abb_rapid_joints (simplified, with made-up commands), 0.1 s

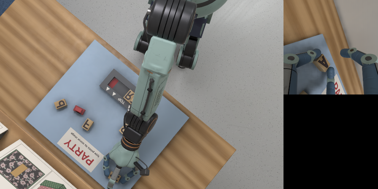R joints -1 31 103 18 -21 47, 675 -16 53, 81 -10 -57, 18 -89 41, 47, tips 0 -32 146, 27 16 146, -27 15 146. Torso joints 199. Base. Camera 533 34 1386, -11 -4 -99, -33 95 0
MoveAbsJ [-0.9,31.4,103.0,18.2,-20.6,47.1], v10, fine, tool0;
g_MoveTo 47.3;
Set_thumb [0.0,-32.3,146.1];
Set_index [27.5,15.8,145.9];
Set_middle [-26.9,15.4,146.0];
Set_torso [199.4];
Set_base [0.0,0.0,0.0];

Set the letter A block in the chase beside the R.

MoveAbsJ [-0.9,32.0,103.0,17.8,-21.2,47.6], v50, fine, tool0;
g_MoveTo 41.1;
Set_thumb [0.0,-28.6,146.3];
Set_index [24.6,13.8,146.4];
Set_middle [-23.4,13.5,146.5];
